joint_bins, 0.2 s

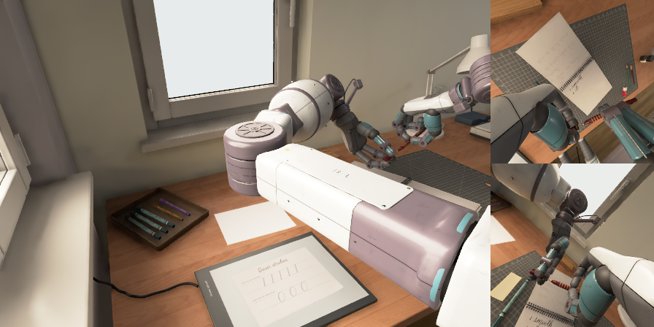R joints 99 56 -45 136 -130 96 -128, 649 -196 214, 17 -8 -98, 97 16 16, 0, tips 26 46 133, 28 69 136, 9 56 79. L joints 125 19 -88 77 132 -96 65, 646 -114 190, -96 -21 -20, -24 21 95, 6, tips 21 -44 153, 29 -69 155, 6 -71 154. Torso joints 278. Camera 96 555 585, 82 -35 -46, -41 -91 -4

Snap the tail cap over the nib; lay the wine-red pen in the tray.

128 128 128 128 128 128 128 0 127 127 128 128 128 128 128 128 128 128 124 129 124 128 128 127 0 128 128 128 128 128 128 128 128 128 128
